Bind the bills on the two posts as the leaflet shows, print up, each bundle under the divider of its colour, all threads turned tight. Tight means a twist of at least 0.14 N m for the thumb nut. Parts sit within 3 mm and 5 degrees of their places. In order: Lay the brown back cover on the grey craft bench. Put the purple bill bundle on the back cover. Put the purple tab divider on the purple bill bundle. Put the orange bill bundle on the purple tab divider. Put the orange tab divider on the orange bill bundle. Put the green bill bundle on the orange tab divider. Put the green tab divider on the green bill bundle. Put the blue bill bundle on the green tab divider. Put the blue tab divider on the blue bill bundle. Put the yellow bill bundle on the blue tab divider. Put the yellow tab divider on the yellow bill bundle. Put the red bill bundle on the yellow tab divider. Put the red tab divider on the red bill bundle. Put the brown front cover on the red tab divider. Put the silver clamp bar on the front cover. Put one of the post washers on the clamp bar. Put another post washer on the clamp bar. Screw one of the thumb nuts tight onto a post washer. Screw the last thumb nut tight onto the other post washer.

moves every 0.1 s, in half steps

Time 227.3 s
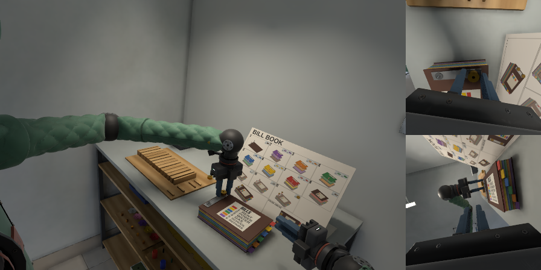C521 R567617396448507585505600495014e580585227 L534637452500600500583500556034e413593489

L496496501500436500500
hold
L497498499500496500500
hold
hold
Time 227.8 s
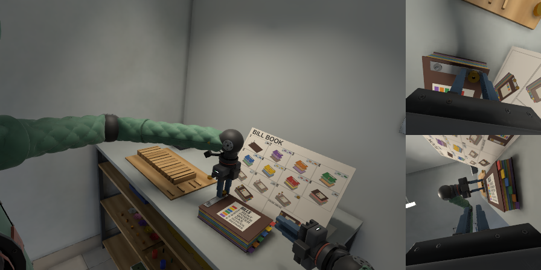C521 R567617396448507585505600495014e580585227 L534637452500600500571500571034e413594488

L498496501500508500466
L498496501500522500500
L498496501500554500500
L497498499500586500500
L497498499499604498500
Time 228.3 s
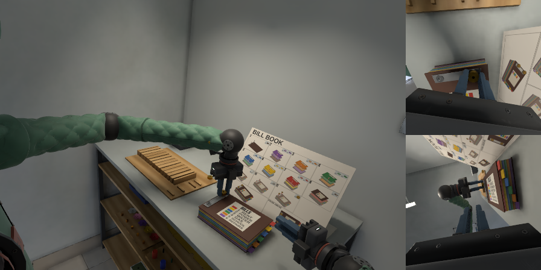C521 R567617396448507585505600495014e580585227 L534637452500600500595500532022e413592489

L497498499499606498500
L497498499500606500500
L497498499500606500500
L497498499500608500500
L497498499502604499500
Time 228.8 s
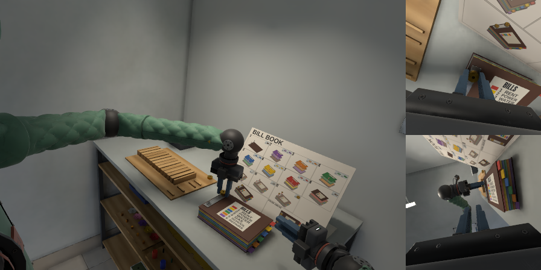C521 R567617396448507585505600495014e580585227 L534637452500600500579500439022e413589489

L497498499499604498500
L496498500500606500500
L496498501500606500500
L497498499499604498500e508488499
L497498499499604498500
